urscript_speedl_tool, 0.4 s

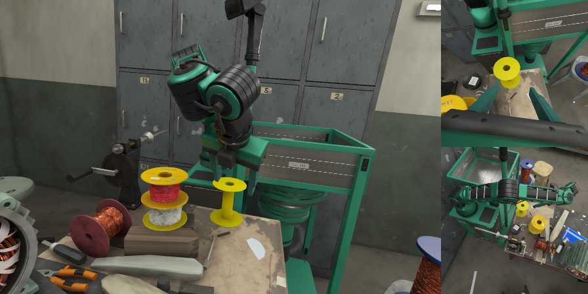R 54 223 528, 12 81 57, 90 15 -41, 82. Camera 392, 2 25 97, 100 -8 0

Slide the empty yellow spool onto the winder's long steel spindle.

speedl(in_tool([-0.011, -0.008, 0.106, 0.26, 0.20, -0.62]), a=5)
rq_move(91)
